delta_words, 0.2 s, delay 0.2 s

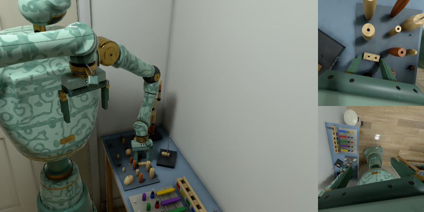R -176 435 671, 0 100 0, -74 1 -67, 110. L -15 1055 1153, 7 95 -30, -98 0 -22, 52. Base. Camera 1080, 4 51 86, 100 -7 0

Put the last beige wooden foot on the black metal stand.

R right 0 L down 1 tipaway 0 close 40 B500500500
